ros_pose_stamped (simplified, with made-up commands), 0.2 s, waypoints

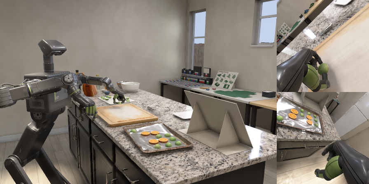R 427 -283 171, 0 0 -100, 100 0 0, 30, tips 15 15 125, 15 78 125, 7 44 74, -9 41 66, -21 39 60. L 334 509 59, 0 1 -100, -79 -61 -1, 17, tips 18 -24 107, 17 -67 108, 6 -44 67, -10 -41 59, -22 -41 54. Base. Camera 975 -1395 534, -24 95 -18, 97 24 0
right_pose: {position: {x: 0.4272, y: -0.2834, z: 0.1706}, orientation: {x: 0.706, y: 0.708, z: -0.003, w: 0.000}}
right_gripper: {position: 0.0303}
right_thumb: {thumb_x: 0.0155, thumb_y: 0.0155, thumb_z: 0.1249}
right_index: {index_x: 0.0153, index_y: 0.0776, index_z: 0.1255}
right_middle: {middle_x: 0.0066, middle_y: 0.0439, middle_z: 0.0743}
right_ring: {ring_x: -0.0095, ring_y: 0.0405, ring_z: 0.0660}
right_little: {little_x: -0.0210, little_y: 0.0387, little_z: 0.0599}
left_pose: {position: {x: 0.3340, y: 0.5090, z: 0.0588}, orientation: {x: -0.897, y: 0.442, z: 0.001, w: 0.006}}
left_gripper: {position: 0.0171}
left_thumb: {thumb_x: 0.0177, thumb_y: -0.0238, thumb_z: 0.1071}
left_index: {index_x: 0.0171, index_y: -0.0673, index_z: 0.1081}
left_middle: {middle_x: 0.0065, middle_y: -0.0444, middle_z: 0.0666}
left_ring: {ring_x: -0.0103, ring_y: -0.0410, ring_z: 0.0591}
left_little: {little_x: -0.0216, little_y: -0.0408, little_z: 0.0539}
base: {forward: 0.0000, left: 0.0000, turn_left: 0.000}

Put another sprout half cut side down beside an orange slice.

right_pose: {position: {x: 0.4273, y: -0.2833, z: 0.1706}, orientation: {x: 0.706, y: 0.708, z: -0.003, w: 0.000}}
right_gripper: {position: 0.0301}
right_middle: {middle_x: 0.0065, middle_y: 0.0441, middle_z: 0.0737}
right_ring: {ring_x: -0.0095, ring_y: 0.0406, ring_z: 0.0660}
right_little: {little_x: -0.0205, little_y: 0.0387, little_z: 0.0592}
left_pose: {position: {x: 0.3642, y: 0.4502, z: 0.0588}, orientation: {x: -0.862, y: 0.507, z: 0.001, w: 0.006}}
left_gripper: {position: 0.0022}
left_thumb: {thumb_x: 0.0173, thumb_y: -0.0259, thumb_z: 0.1056}
left_index: {index_x: 0.0183, index_y: -0.0627, index_z: 0.1072}
left_middle: {middle_x: 0.0065, middle_y: -0.0444, middle_z: 0.0665}
left_ring: {ring_x: -0.0105, ring_y: -0.0412, ring_z: 0.0588}
left_little: {little_x: -0.0212, little_y: -0.0408, little_z: 0.0539}
base: {forward: -0.0001, left: 0.0002, turn_left: 0.000}
